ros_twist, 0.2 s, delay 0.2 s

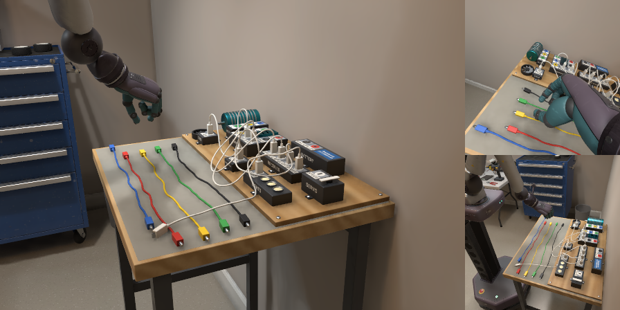R 456 149 929, 4 39 -92, 100 -3 3, 8, tips 15 31 125, 16 63 125, 6 44 74, -10 40 66, -21 39 60. Base. Camera 265 -842 1190, 36 87 -34, 92 -39 -2

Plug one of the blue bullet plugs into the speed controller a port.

twist: {linear: {x: -0.082, y: 0.118, z: -0.096}, angular: {x: 0.28, y: 0.00, z: 0.02}}
gripper: {position: 0.008}
thumb: {thumb_x: 0.000, thumb_y: 0.000, thumb_z: 0.000}
index: {index_x: 0.000, index_y: 0.000, index_z: 0.000}
middle: {middle_x: 0.000, middle_y: 0.000, middle_z: 0.000}
ring: {ring_x: 0.000, ring_y: 0.000, ring_z: 0.000}
little: {little_x: 0.000, little_y: 0.000, little_z: 0.000}
cmd_vel: {linear: {x: 0.000, y: 0.000}, angular: {z: 0.00}}
